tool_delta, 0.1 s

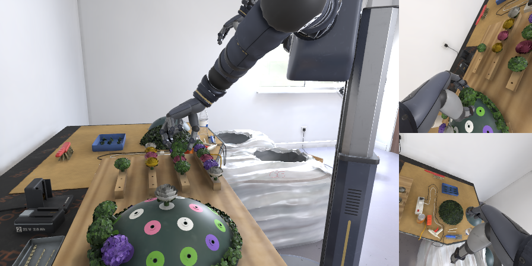R 160 -133 1439, 0 100 0, -93 0 37, 96, tips 15 -12 123, 21 106 124, 4 106 125, -13 107 122, -28 104 102. L -54 211 708, -9 98 -20, 96 3 -27, 39, tips 15 -19 124, 23 -73 125, 6 -72 125, -10 -42 57, -22 -41 51. Base. Camera 471, 0 24 97, 100 -1 0

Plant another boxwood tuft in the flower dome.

R500500500 L447509494502508499485t501489498i499506499m500506498r500500500l500499499 B500500500
